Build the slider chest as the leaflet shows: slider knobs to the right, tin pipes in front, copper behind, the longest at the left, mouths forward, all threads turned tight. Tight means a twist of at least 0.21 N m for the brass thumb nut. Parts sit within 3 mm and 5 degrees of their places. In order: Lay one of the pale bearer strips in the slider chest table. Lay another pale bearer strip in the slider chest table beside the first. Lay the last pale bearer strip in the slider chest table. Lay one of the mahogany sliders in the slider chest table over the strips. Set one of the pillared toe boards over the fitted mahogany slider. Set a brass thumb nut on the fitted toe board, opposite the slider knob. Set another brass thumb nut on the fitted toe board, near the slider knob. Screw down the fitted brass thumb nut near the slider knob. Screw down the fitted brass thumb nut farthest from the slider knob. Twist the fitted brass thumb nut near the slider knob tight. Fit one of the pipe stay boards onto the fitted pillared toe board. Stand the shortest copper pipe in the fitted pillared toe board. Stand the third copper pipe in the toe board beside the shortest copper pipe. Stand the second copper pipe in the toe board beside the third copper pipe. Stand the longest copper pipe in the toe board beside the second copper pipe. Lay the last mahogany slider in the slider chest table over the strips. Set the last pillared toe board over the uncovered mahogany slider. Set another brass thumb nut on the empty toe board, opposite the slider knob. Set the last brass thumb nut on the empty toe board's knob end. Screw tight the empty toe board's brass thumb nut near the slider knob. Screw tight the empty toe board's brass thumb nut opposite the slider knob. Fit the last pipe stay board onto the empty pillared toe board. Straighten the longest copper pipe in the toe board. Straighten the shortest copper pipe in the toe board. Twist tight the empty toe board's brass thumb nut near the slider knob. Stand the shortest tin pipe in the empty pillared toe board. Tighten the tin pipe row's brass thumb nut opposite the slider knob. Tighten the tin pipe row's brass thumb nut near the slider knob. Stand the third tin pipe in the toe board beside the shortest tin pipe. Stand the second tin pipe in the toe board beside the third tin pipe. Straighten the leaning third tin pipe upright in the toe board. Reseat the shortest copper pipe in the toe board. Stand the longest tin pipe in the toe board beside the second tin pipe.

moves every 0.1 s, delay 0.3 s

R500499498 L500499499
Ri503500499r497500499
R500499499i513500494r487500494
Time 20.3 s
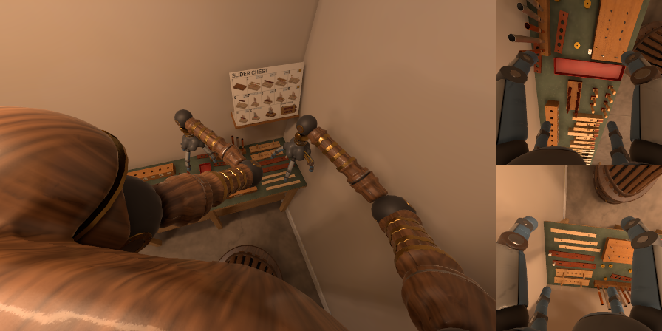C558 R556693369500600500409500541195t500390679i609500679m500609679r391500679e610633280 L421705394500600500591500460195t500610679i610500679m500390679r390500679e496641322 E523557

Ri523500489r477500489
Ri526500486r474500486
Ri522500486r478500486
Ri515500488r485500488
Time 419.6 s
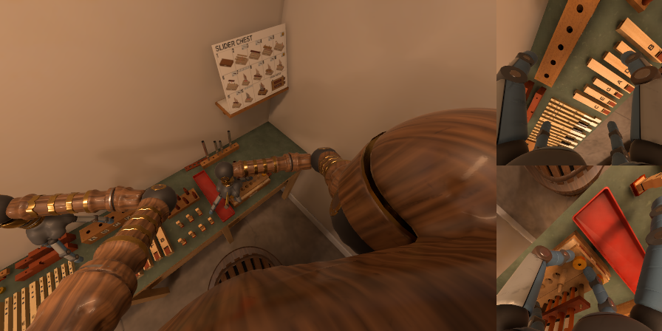C557 R474719338504600505433500574029t500476679i646500657m500524679r356500659e574639339 L320685283500600500591500541195t500610679i610500679m500390679r390500679e420635297 E475556

Rt500517490i495500504m500475485r501500501
Rt500528481i492500506m500462471r505500504
Rt500531479i492500506m501458466r508500506
Ri492500506r509500507
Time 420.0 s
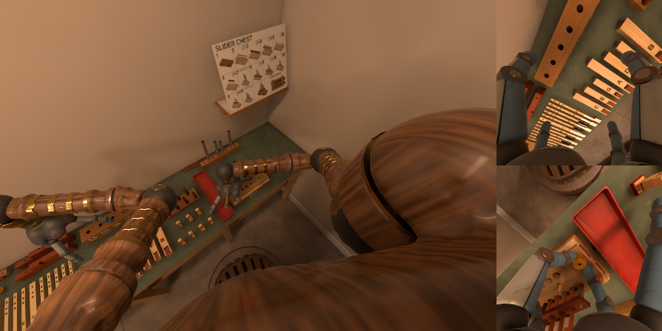C557 R474719338504600505433499574023t500478679i646500657m500521679r357500660e574638339 L320685283500600500591500541195t500610679i610500679m500390679r390500679e420635297 E475556

Rt500527482i492500506m502462471r508500506
Rt500528482i492500505m502461470r508500505
Rt500529480i492500505m502459468r507500505
Ri492500505r506500504
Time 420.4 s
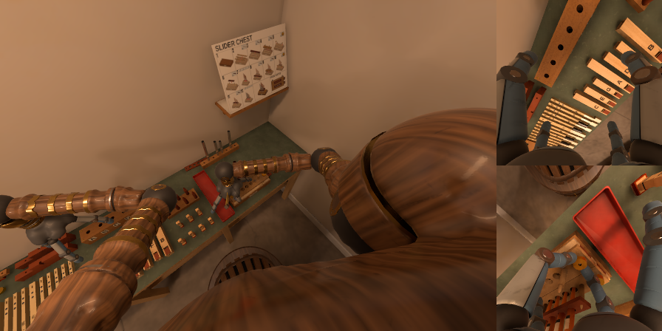C557 R474720338505600505433500574019t500480677i636500665m498519678r365500667e574639339 L320685283500600500591500541195t500610679i610500679m500390679r390500679e420635297 E475556

R499498499500502500500i493500504r506500503
R498498500500506500500i493500504r501500500
R497499500500508500500i493500504m503459468r501500500
R497499500500509500500i494500503r504500502
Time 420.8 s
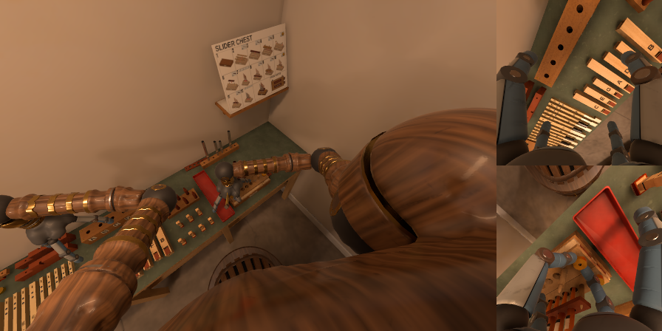C557 R474720338505600505433500574019t500480677i627500671m498519678r373500672e574639339 L320685283500600500591500541195t500610679i610500679m500390679r390500679e420635297 E475556

R497498500500509500500i494500503e495504498
R497498500500509500500
R497499500501507501500m501460469r504500502
R497499500501504501500
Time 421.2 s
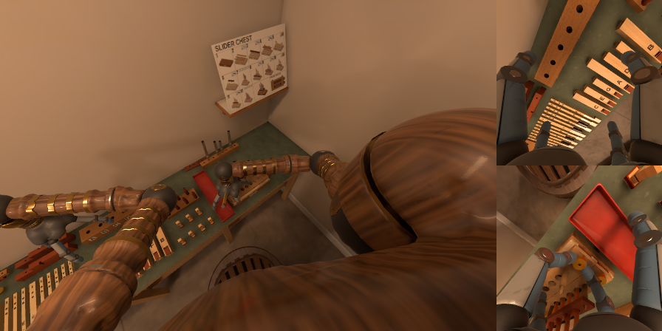C557 R474720339506600504443500582019t500480678i619500675m500519678r377500674e573641338 L320685283500600500591500541195t500610679i610500679m500390679r390500679e420635297 E475556

hold
hold
hold
R497498500500505501500
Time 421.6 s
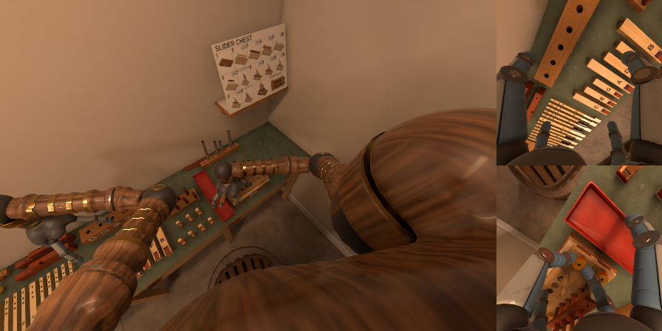C557 R473720339506600503450500586019t500479678i616500677m501518677r381500676e573642336 L319685284500600500591500541195t500610679i610500679m500390679r390500679e420635297 E475556

R497498500500510501500
R497499500501511500500
R496499500501511500500
R496498500500507501500m498461469r502500500
hold
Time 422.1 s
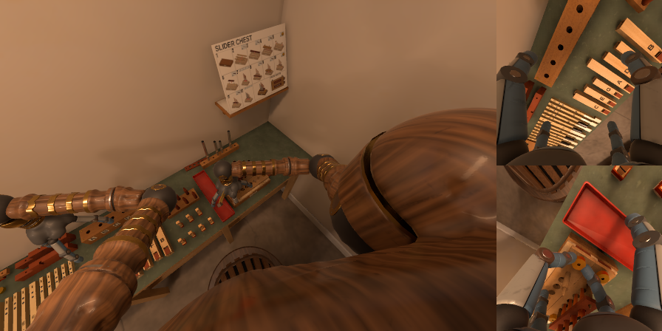C557 R473720339506600502456501590019t500479678i616500677m501518677r382500676e573644335 L319685284500600500591500541195t500610679i610500679m500390679r390500679e420635297 E475556

hold
R496498501501506500500
R496498501501511500500
R496498501501509501500m498462471r501500501
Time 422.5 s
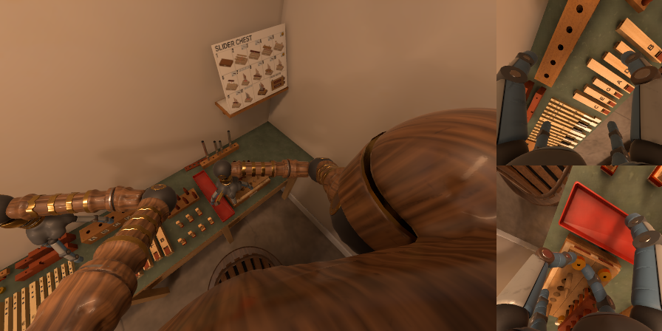C557 R473720339507600502465501594018t500479678i616500677m501518677r384500677e572646333 L319685284500600500591500541195t500610679i610500679m500390679r390500679e420635297 E475556

hold
hold
R498499500t500523485m497470479
R499498499t500508496m499489494
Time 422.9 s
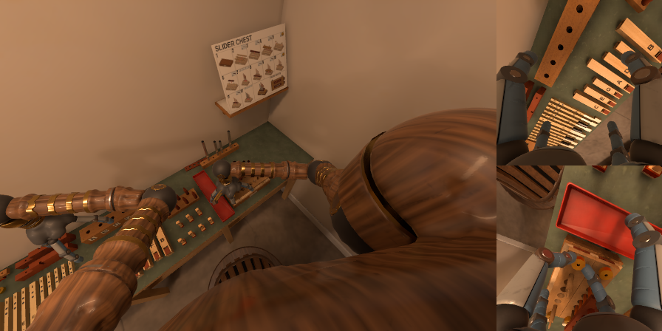C557 R473720339507600501475501597018t500479678i616500677m502517677r384500676e572648331 L319685284500600500591500541195t500610679i610500679m500390679r390500679e420635297 E475556

R500497498t500499500m500501500r499500499
R501496498500500501500t500499500
R501494498500496500500t500498500m500501500
R501492499500491500500t500498499m500501499e500490511
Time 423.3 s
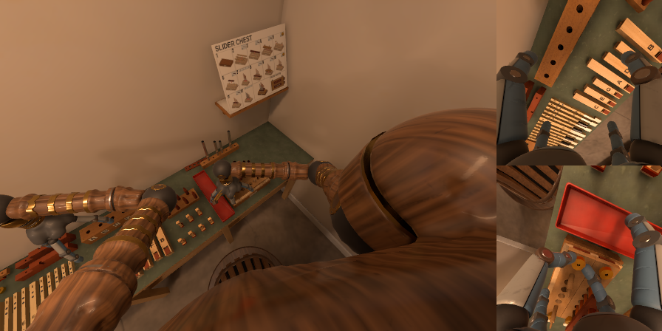C557 R473720339507600502475500597019t500479678i616500677m502518677r385500677e572648330 L319685284500600500591500541195t500610679i610500679m500390679r390500679e420635297 E475556

R501494499500487500500t500497500m500502499e500487514
R501498500500483500500t500499500i502500499r498500499
R501499499500481500500t500499501i515500492m499504501r486500493
R501499499500481500500i521500488m498504501r483500491
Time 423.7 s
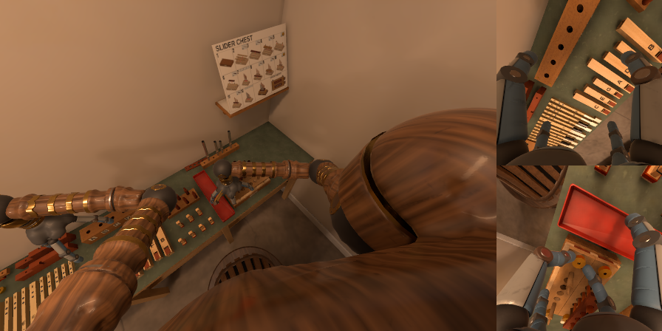C557 R474718338506600502469500595025t500476678i616500677m502521678r384500676e573646332 L320685283500600500591500541195t500610679i610500679m500390679r390500679e420635297 E475556

R501499500500481500500t500499500i520500488m498504501r480500488
R501500499500482500500t500499500i516500489r484500489
R501504499500487500500i510500492r487500490
R501508499500492500500i506500494
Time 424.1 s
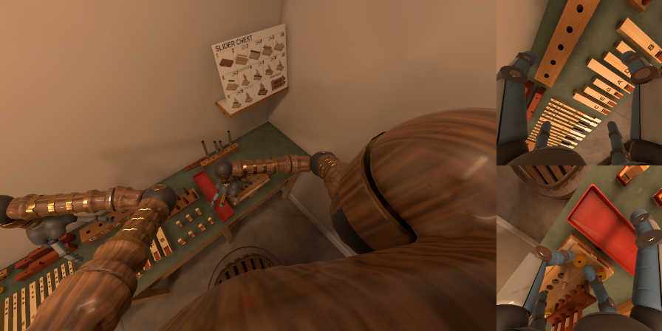C557 R474717338506600504444500583030t500475678i628500671m501524678r373500671e574641338 L320685283500600500591500541195t500610679i610500679m500390679r390500679e420635297 E475556

hold
Ri503500497r498500498
R500500499i503500498
R500500499
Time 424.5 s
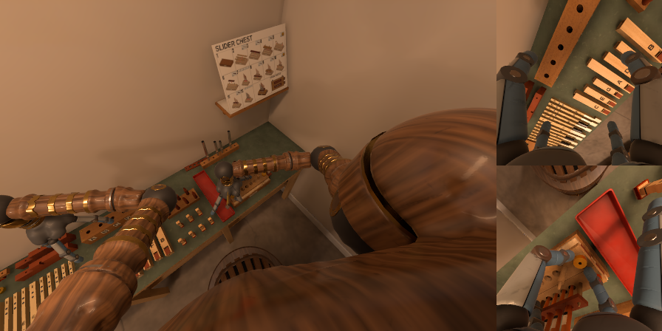C557 R474719338505600505428500570033t500474678i642500661m500526678r356500660e574637341 L320685283500600500591500541195t500610679i610500679m500390679r390500679e420635297 E475556

Ri505500496
Ri504500496
hold
Rt500504500m500496500
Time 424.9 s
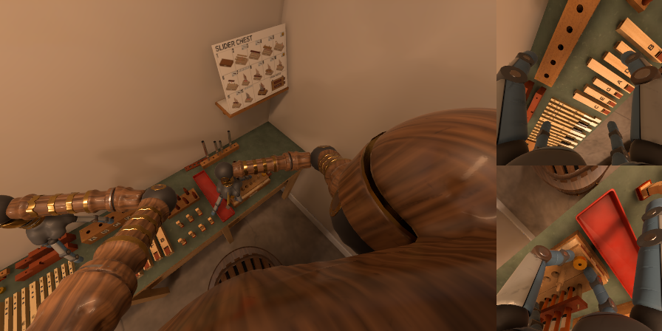C557 R474720338505600505428500569033t500474678i642500661m500526678r354500658e574637341 L320685283500600500591500541195t500610679i610500679m500390679r390500679e420635297 E475556

hold
Rt500504500m500496500
Rt500504500m500496500
Rt500499500m500496500
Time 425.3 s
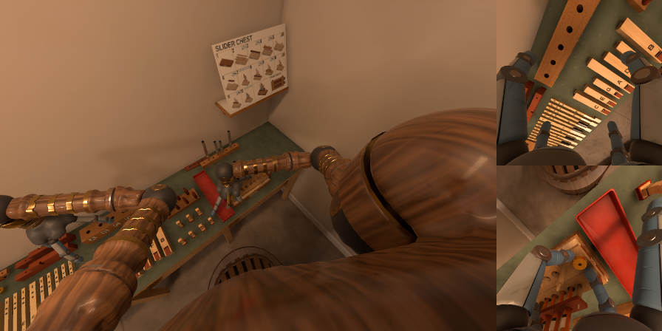C557 R474720338505600505428500569032t500474678i642500661m500526679r354500658e574637341 L320685283500600500591500541195t500610679i610500679m500390679r390500679e420635297 E475556

Rt500505497i503500497m500491496r501500501
Rt500517490i500500499m500475484r506500505
Rt500528482i497500503m500462471r508500506
Rt500530480i494500504m500459468r508500506
Rt500526483i494500505m501464473r508500506
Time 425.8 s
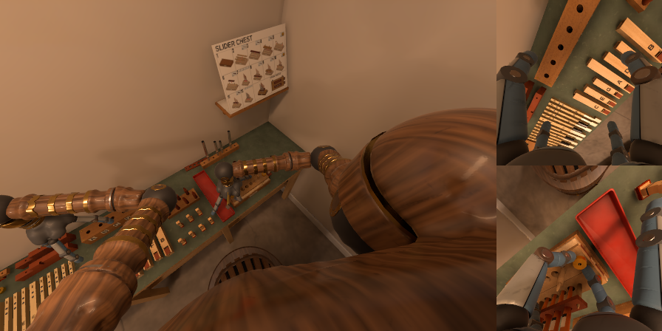C557 R474720339505600505428500569023t500478678i641500662m500521679r355500658e574637341 L320685283500600500591500541195t500610679i610500679m500390679r390500679e420635297 E475556

Rt500527481i493500505m505463472r508500506
Ri492500505r508500505
Rm507464472r508500505
R497498496i495500503r508500505
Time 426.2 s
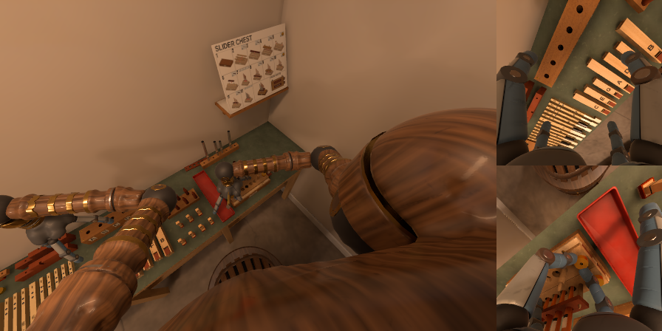C557 R474720339505600505428500569016t500482677i634500667m496517676r364500665e574637340 L320685283500600500591500541195t500610679i610500679m500390679r390500679e420635296 E475556

R495498496500501501500i494500503r508500505
R493498496500504501500i493500503r509500505
R492498495499506501500m507464473r508500504
R492498495499508501500i494500503m504464471r506500503e493505498
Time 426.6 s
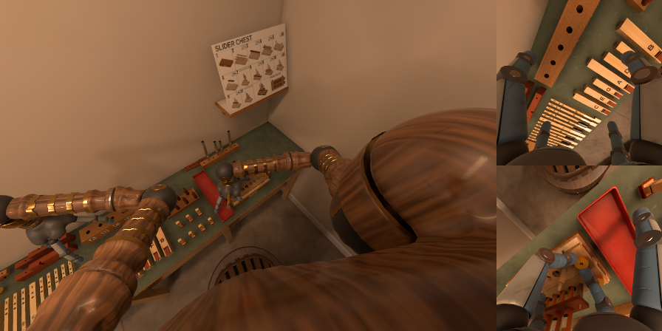C557 R474720339505600505428500570015t500482676i627500672m496517676r374500672e574637341 L320685283500600500591500541195t500610679i610500679m500390679r390500679e420635296 E475556

R491498495500510501500
R491498495500508501500
hold
hold
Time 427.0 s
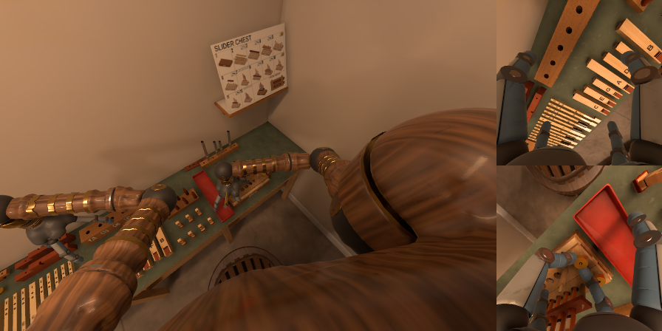C557 R473720339506600504436501576015t500481677i619500676m495516675r383500676e572638340 L319684283500600500591500541195t500610679i610500679m500390679r390500679e420635296 E475556

R492498497501506502500
R492498497501512502500
R492498497500514501500
R492498497500514501500
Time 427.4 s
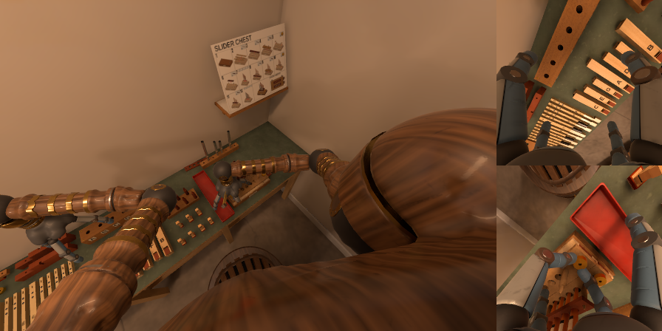C557 R473720339507600504440501580015t500480677i617500677m493515675r384500677e572640339 L319685283500600500591500541195t500610679i610500679m500390679r390500679e419635296 E475556

R492498498501509502500
hold
hold
R492498498500506501500
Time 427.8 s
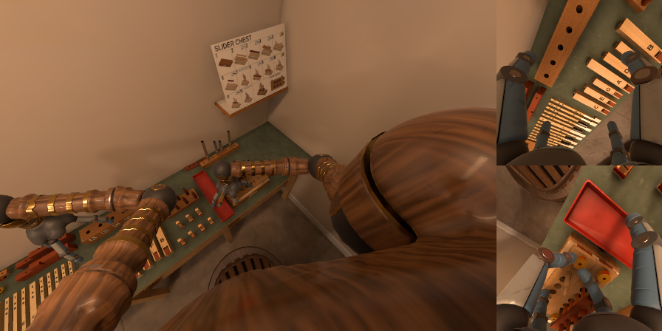C557 R473720339508600502456501590015t500480677i617500677m492515675r384500677e571644335 L319685283500600500591500541195t500610679i610500679m500390679r390500679e419635297 E475556

R492498498500512501500
R491498499501514502500
R491498499501513502500
R491498499501508502500
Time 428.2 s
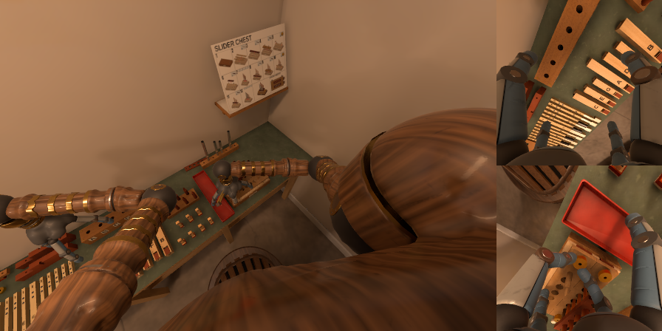C557 R473720339508600502459501591015t500480677i617500677m493515675r384500677e571645334 L319684284500600500591500541195t500610679i610500679m500390679r390500679e419635297 E475556

hold
hold
R494498499t500520489i499500500m504476484
R496498498t500505498i499500500m501494497
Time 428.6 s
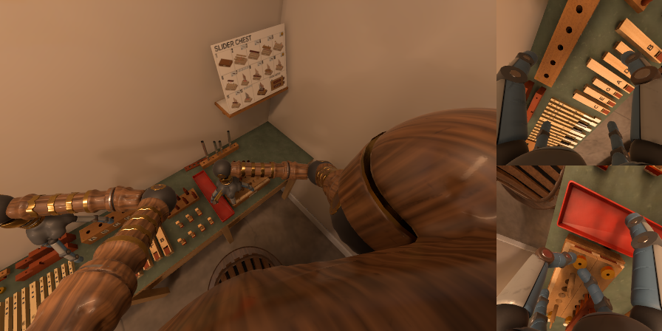C557 R473720339508600501474501597015t500480677i617500677m493515675r384500677e571648330 L319684284500600500591500541195t500610679i610500679m500390679r390500679e419635297 E475556

R498497498t500499500i501500500m500501500
R499496498t500499500i501500500m500501500
R498494498501498501500t500499499m501501499
R498491498501494500500t500499499m501501499e498493509
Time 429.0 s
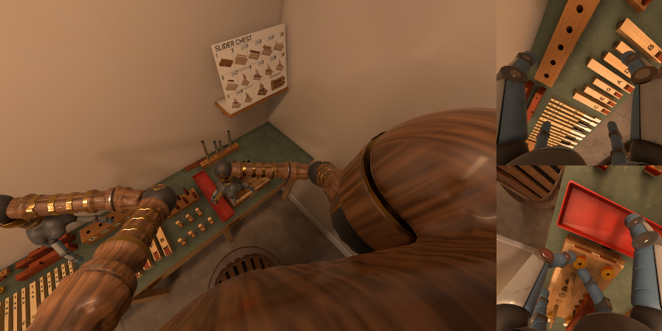C557 R474720339507600501475501597016t500479678i616500677m492515675r384500677e572648330 L319685284500600500591500541195t500610679i610500679m500390679r390500679e420635297 E475556

R500493498500490500500e498489513
R501498499500486500500i505500497m502503501r495500497
R501500499500484500500t500498501i516500491m504506503r483500491
R501499499500484500500i521500487m505507503r480500489
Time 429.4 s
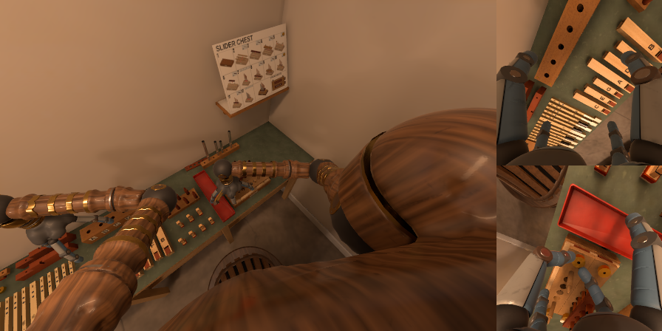C557 R474717338506600502469500595021t500477677i617500677m492518675r384500677e573647331 L320685283500600500591500541195t500610679i610500679m500390679r390500679e420635297 E475556

R500499499500484500500t500498501i518500488m505506502r481500488
R500499499500484500500i514500489m504504502r488500491
R501499499500484500500i509500492
R501500500500484500500i506500495r492500493
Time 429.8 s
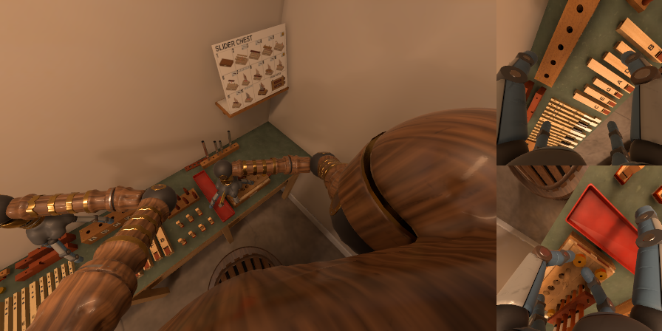C557 R474717338506600504450500586028t500475678i630500670m496522677r369500670e574642336 L320685283500600500591500541195t500610679i610500679m500390679r390500679e420635297 E475556

R501504499500489500500t500499500i504500497r495500496
R500508499499495500500r495500496
R500506499r497500497
hold
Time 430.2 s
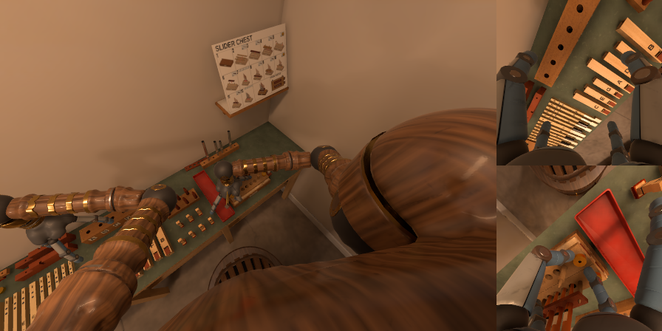C557 R474717338505600505428500570033t500474679i644500658m500527679r358500661e574637341 L320685283500600500591500541195t500610679i610500679m500390679r390500679e420635297 E475556

Rr498500498
Rr496500497
Rt500502500m500497500r497500497
Rt500504500m500495500
Rm500495500
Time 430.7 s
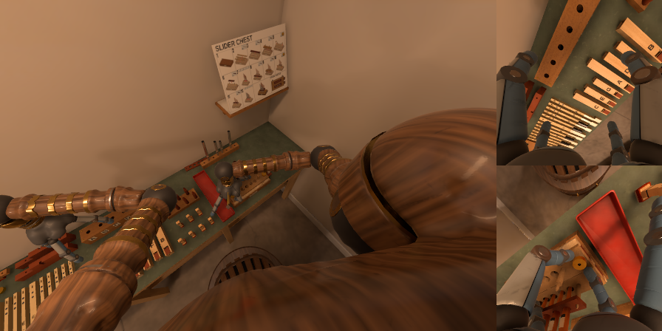C557 R474719338505600505427500568033t500473678i646500657m500526679r357500660e574637341 L320685283500600500591500541195t500610679i610500679m500390679r390500679e420635297 E475556

Rt500504500m500495500
Rt500504500m500495500
Rt500500499m500499499
Rt500511494i496500503m500482490r504500503
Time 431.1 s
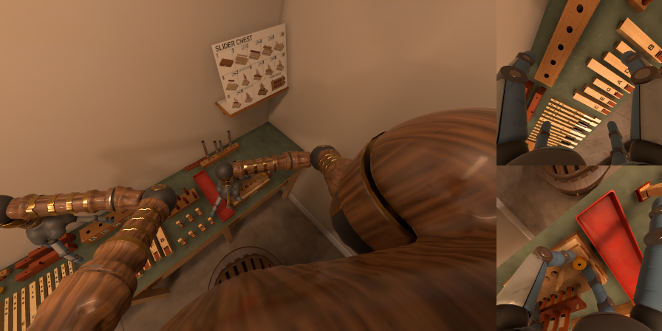C557 R474719338505600505427500568027t500476679i646500657m500523679r354500657e574637341 L320685283500600500591500541195t500610679i610500679m500390679r390500679e420635297 E475556

Rt500522486i493500506m500467477r507500506
Rt500530480i492500506m500457466r508500506
Ri492500506m501459467r508500506
Ri492500506r508500506
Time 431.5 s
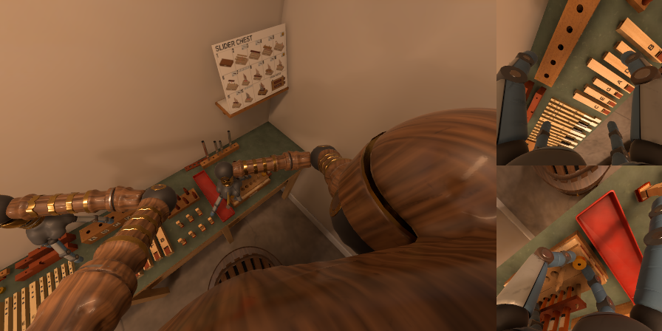C557 R474719338505600505427500568023t500478678i645500658m500521679r355500658e574637341 L320685283500600500591500541195t500610679i610500679m500390679r390500679e420635297 E475556

Ri492500505m502459468r508500505
Ri492500505r508500505
Ri492500505r508500505
Ri492500505r508500505
